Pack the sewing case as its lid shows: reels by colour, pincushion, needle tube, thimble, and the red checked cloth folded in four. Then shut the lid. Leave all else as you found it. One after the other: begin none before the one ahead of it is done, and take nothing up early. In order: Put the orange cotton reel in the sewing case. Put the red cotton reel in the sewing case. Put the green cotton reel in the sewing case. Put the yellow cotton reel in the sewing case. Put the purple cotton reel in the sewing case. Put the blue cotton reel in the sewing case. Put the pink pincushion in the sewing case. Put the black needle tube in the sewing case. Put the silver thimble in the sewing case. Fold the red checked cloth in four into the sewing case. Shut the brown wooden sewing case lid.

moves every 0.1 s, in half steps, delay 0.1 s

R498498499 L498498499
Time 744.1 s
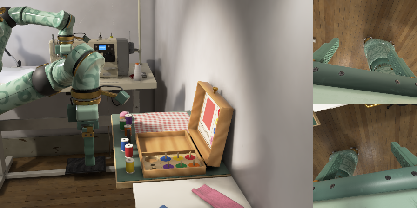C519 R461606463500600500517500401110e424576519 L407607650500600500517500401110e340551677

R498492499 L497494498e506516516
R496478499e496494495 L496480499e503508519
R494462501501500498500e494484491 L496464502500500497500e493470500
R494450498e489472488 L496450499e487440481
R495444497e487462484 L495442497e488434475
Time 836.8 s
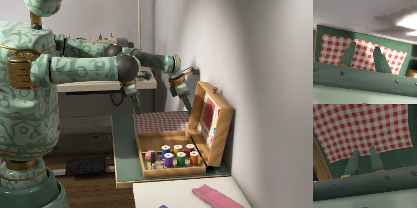C519 R482644632529596503513500401023e475579559 L537644639538592505512500401040e456592676

hold
hold
L498498502
hold
R500510500500500500517 L501508496
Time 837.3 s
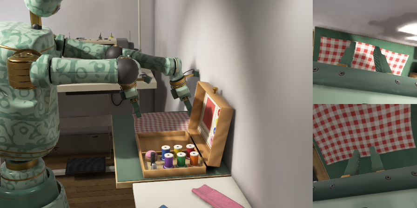C519 R482645632529596504513500401023e475580558 L538645639538592505512500401040e456592676

R498526502 L504524488
R497534504 L505534485
R498532502 L502534486500502500500
R498526502 L501528494
R498520502 L498520498
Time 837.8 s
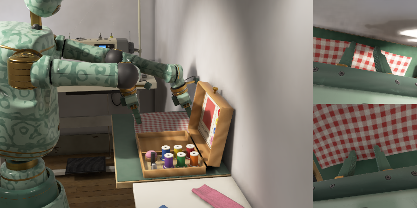C519 R482653633529596504512500401040e475585560 L539654636538592505512500401040e455596670

R498512500 L500512500
hold
R500506500498500500500 L500506500500500500500
hold
hold
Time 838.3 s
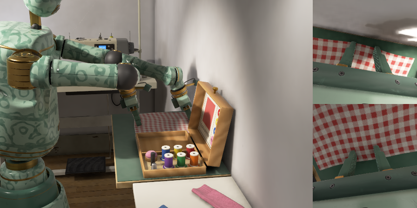C519 R482654633530595504512500401039e475585560 L539655636539592504512500401040e455597670

R500506498500500502490 L500506500500500500460
R498506498500500502490
R498506498498500500490
R500506498498500500490
R500506498498500500490
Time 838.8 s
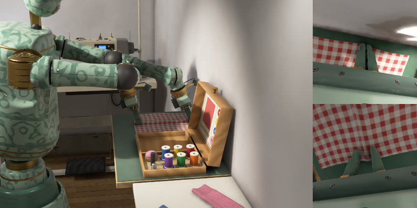C519 R482654633530595504513500401022e475585560 L539655636539592504512499401002e455597670

R500506498498500502490
R498506498500500502492
R498506498500502500494
hold
R500506498498500502495
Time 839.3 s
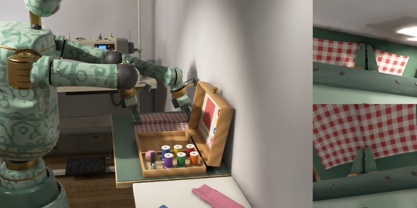C519 R482654633530595504512500401005e475585560 L539655636539592504512499401002e455597670

hold
hold
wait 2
R497488495 L496486499
R491466492 L492466497
R487442490500498500500 L489442492500498500500
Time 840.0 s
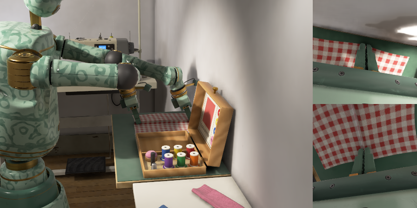C519 R481652632529596503512500401002e475583559 L538653636539592504512500401002e456596672

R484430485e503462482 L484430487
R483428479 L483428481
R480434473 L482432475
R476440462500500500500 L478438462500498500500e508460491
R473446453500498500500 L473446453e506464485
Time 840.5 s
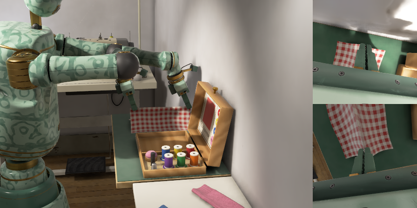C519 R477634626530595504513500401002e476571551 L534635631539592505513500401002e457587674

R473454451 L473454451502498500500
R475460455 L475460455
R481472467 L481470467
R487484480498500502500 L487482480498500502500
R492506501496500501500 L492504501494500499500
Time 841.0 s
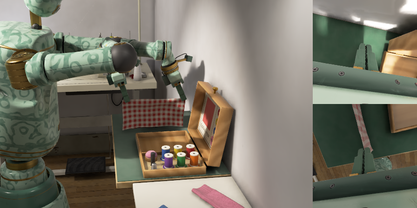C519 R471624614530595504514500401002e475565542 L528624620539592506514500401002e458581669

R495526521492500499500 L495526519492500499500
R492538535488498498500 L495538534490500498500
R491542541488498498500 L491540541488500498500
R491542543488500498500 L491540543486500498500
R491540545488500498500 L491538545486500498500
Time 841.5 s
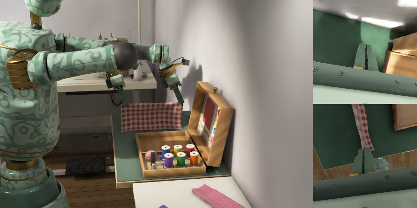C519 R469632622530595495515491402002e475568558 L526632627540592497514491401002e455589684

R493538545488500498500 L492538547488500498500
R493538545488500498500e485526568 L492538547488500498500
R490538547488500496500 L491538545488500498500
R490538547488498496500 L490536547488500498500
R492536547490498498500 L490534547488500498500
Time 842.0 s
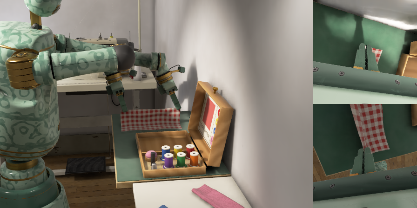C519 R467643635532593483514478403002e470573578 L524643640542590487514479403002e448598699

R493534545490500498500 L491532543488500498500
R492526535492500497500 L492528535490500498500
R496516526494498497500 L494518525492500499500
R498508512 L496508512
R497502504500500500500
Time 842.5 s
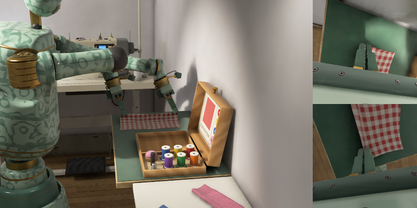C519 R466651644534591476514470406002e463577590 L522650650543588479514470405002e442603707

hold
hold
R500500500
R500500500500500500538 L500498498500500500538
hold
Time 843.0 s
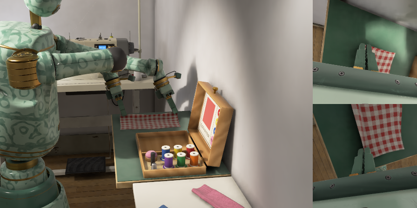C519 R466651645534591476514470406004e463578590 L522650650543588479514470405016e442603706

hold
hold
R500490500 L497490504
R500470502 L494472509
R500462498504506503500 L492462509497496504500
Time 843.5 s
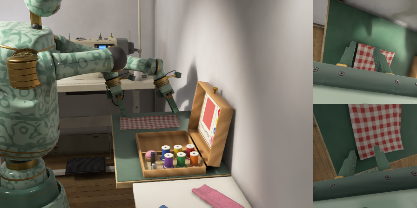C519 R466648645534591476514470406040e463575590 L522647651543588479514470405040e442602708

R502470486507516505500 L493472505492486511500
R506482477511524508500 L494484499487476516500
R504490474513530508500e525514455 L494490497485472518500
R502494476515532508500 L494492497485472518500
R501496478515532510500 L494494497487472518500
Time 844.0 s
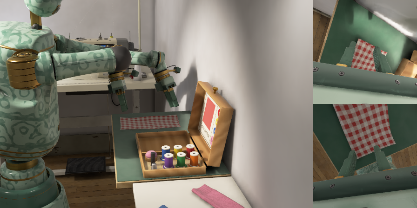C519 R467643640522596480494481402040e469576580 L520643651535591477537464414040e444599707

R501496478515534510500 L495492495487472520500
R502496478515532510500 L493494493485472520500
R503496478515532510500 L495496495485472518500
R503496478515532508500 L495494495485472518500
R501496478515532508500 L493494493485472518500
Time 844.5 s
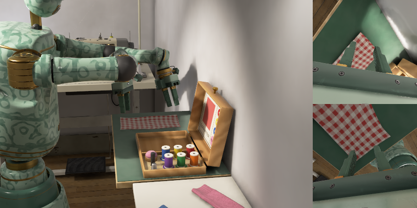C519 R468642634508599490465494407040e474582567 L519641650525593472565463434040e446597705

R502496478515532510500e508532451 L493494493485472518500
R503496480515532510500e504534452 L493494493485472518500
R505494481515532508500e502530452 L493496495485472518500
R503494480515532508500 L493496495485472518500
R503496480515532510500 L493496495487472520500
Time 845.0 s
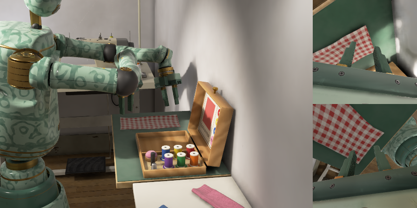C519 R469640628498600505438502422040e475590553 L517640648517592464586469460040e446595704

R503496480515532510500 L491494492485472520500
R503494480515532510500 L491496492485472518500
R505494481513532510500 L491496494485472518500
R507494481513530508500 L491498494485472518500
R511496482515530508500 L493498495485472518500
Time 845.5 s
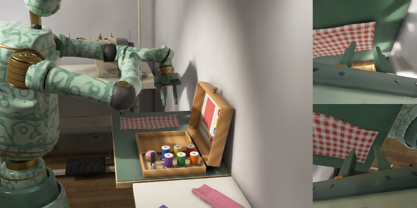C519 R471639623492598520417504445040e473597539 L515639646511589455598482489040e446595705

R517496480515532510500 L491496492485472518500
R535502485515532510500 L473500490487476516500
R564512494515532508500e483534477 L439510486490482513500
R581518501513530506500 L417516487492486509500
R578520506511524506500 L419518489493490507500
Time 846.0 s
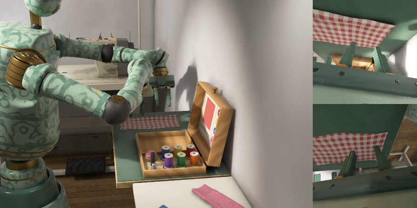C519 R485641620491593536404502473040e469606531 L504641643509585448599496511040e439598713

R563516510509520506500 L433516489495492505500
R545512507508516503500 L453512492497494506500
R526506504504508501500 L470506495497498504500
R510502502
hold
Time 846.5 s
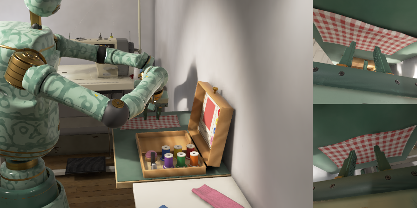C519 R495644622492590542401499484040e468608533 L492644642509584446599500516040e433600719

hold
R497518504500504500500 L500516500500502500500
R497536506500506500500 L500536502500506500500
R495540505500504498500 L500542500
R495536503500504498500 L500536500500504500500
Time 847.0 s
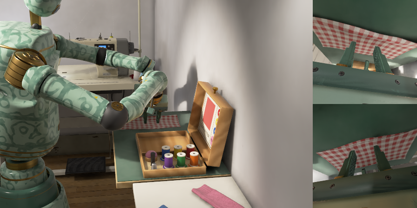C519 R495650623494590543401500487040e467611534 L493650642507584446599500513040e433603718

R498528502 L498528500
R498518502 L498518500
R498510500 L498510502
hold
hold
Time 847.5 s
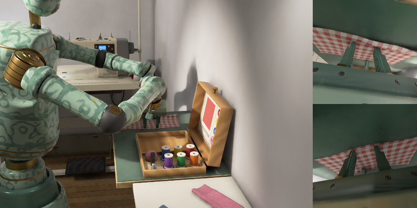C519 R495653623496590543401501488040e466613534 L493653642507583445599500512040e433605717

R498508500 L500508500
R498506500 L500506500
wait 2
R498506500500500502490 L498506500502500500490
R498506500500500502490 L498506500500500500490
R498506500500498502490 L500506502500500498490
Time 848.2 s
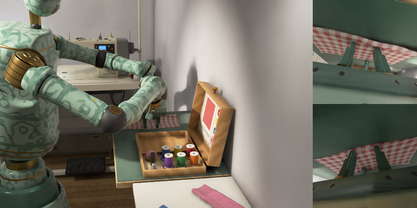C519 R495653623496590543401501488031e466613534 L493654642506583445599500512031e433605717

R498506502500498502490 L500506502502500500490
R498506502498500502490 L500506500502500500490
R496506499498500502490 L500506500502500500490
R496506499500500502490 L500506502500500500494
R498506500500500502493 L500506502500500500494
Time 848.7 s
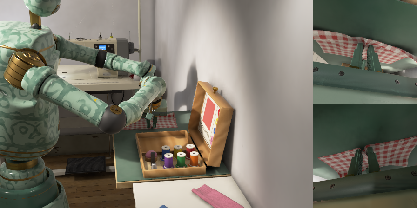C519 R495653623495590543401501488012e466613534 L493654642506583445599500512004e433605717

R498506500500500502494
hold
hold
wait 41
R500486500 L502486500
R502464498498498502500 L504464499502498500500
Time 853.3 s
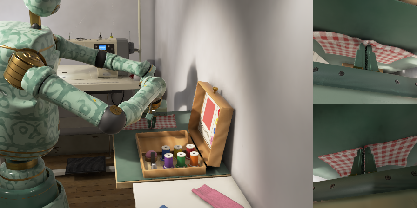C519 R495653623495590543401500488004e466613534 L492653642506583445599500512002e433605717

R505436497e514472502 L505438497500498498495
R505420497500498500500 L503422496500498500500
R507414497 L505414495500498500500
R509414495500498500500 L507414495500496500500
R509416495500496500500 L505416493
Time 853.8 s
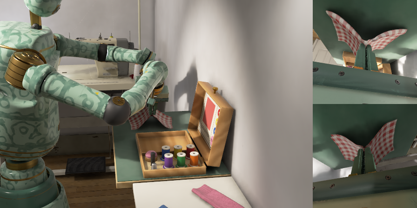C519 R497634622494590543401500487004e471601534 L494634641508584446599500514002e436594719

R509418491 L508418489500498500500
R518426475502498498500 L516426474500498498500e525448482
R527438456503498496500 L527438456501498496500e534444467
R534462441501498494500 L536462439501500492500e538458453
R539482431502500490500 L539482431502500490500e539476445
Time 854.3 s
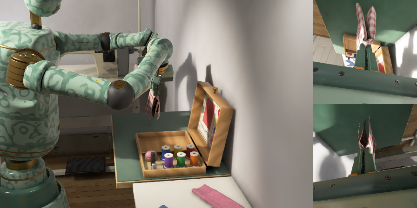C519 R502614615495590543401502484004e472590529 L499615633510584446599498516002e444580711

R542494428502500490500 L542494428502500488500e538490439
R540498427502500488500 L542498426502500486500
R540500427502500488500 L542498428502498486500
R540500425500500488500 L542500428502498486500
R540500425500500488500 L542500426500500486500
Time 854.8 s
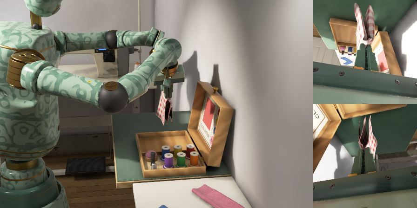C519 R514613595504589545402513484004e468589515 L510613613518583448598488516002e453578693

R540500425502500490500 L542502426500500486500
R538506427501500492500 L540508427502500488500
R536512429501500492500e482510473 L538514429502500490500
R530522436 L530524436
R523528445 L525530447
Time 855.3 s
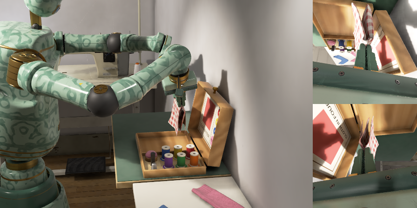C519 R525615574512588546404521484004e463590506 L521616593525582449597479515002e458579671

R512526461 L516526462
R504522474 L506522477
R494524489 L494528489
R483534495 L483538495
R472540496 L472544498
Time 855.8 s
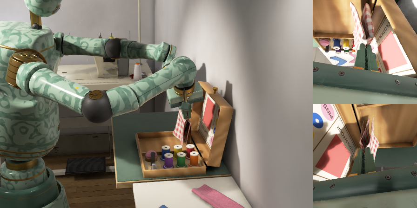C519 R526623567512588546404521484004e459593502 L523623585526582449596479515002e457584665

R464542494 L464542494
R457540493 L459540493
R454536495 L455536491e500500524
R456534495 L455532491500502500500e503444517
R457532493 L457530493e504404501
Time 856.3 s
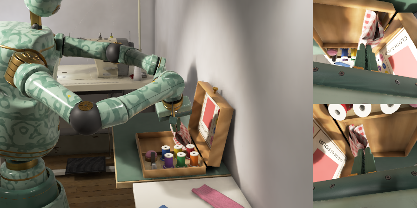C519 R516634565512588546404522485004e451599495 L513635583527582449596478515002e457583671

R455532491 L458530497500500500500e499398484
R455534493500500500500 L456534497e493412467
R454534495 L456532495e489426456
R455534493 L456532495e486440445
R461530494 L464528496e484452447
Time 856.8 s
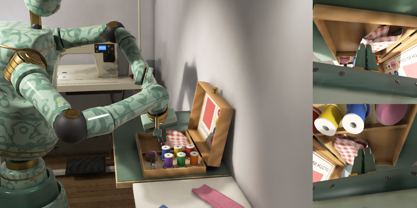C519 R504644563513588546404522485004e442601488 L501645582527582449596478516002e455560661

R472520496 L474518496e487468455
R484510497 L484510497e492484474
hold
L498498500
hold
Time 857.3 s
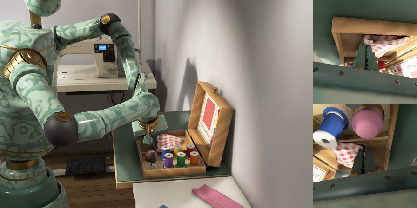C519 R499648562512588546404522485004e439601486 L496649581527582449596479516002e453555655

hold
hold
L498498500
hold
L498498500
hold
hold
R498500500500500500534 L498498500500500500536
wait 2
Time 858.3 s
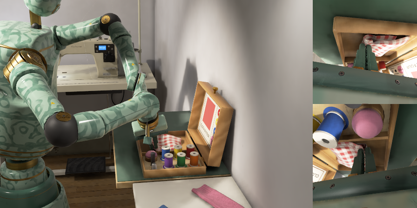C519 R499648562512588546404521485033e439601486 L496648581526582449596479516022e453555655

hold
R500498500
R498482498 L497484506
R495462493 L492466515
R493436491e499488494 L487444528e483446528
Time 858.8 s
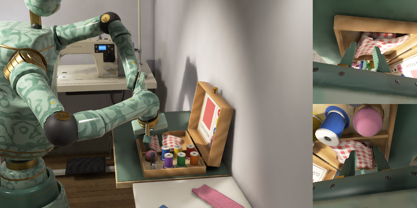C519 R499644561512588546404522485038e439600485 L495645582527582449596478516038e452552656

R496414489e503472492 L487426543e477434543
R503406492 L487420557
R514406498498498498500 L485424567
R518432501491490492500 L480448574508510503500
R518462501484482485500 L477472581517520505500
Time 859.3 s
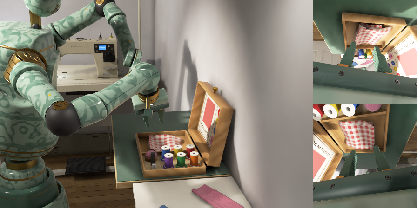C519 R500622559514589544405524481038e443592486 L491626598525583450597478513038e446537674

R518476501480478483500 L475486583521524507500
R518480501479478480500 L473490583523526508500
R518480501479478480500 L472492585525528508500
R520480503479476482500 L472492585525528508500
R520480501479478480500 L474492585525526508500
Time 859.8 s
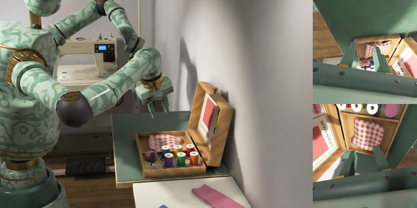C519 R506616560522593529417534456038e449587490 L484623621510593464597484484038e442539694

R520480501479478480500 L474492585525526508500e481504546
R520478501479478480500 L472492585525528508500e482512548
R522478503481478481500 L475492583523526508500e481508542
R520478503481478481500 L478492573521524507500e483504532
R520478501479478480500 L482492562519520505500e486502522
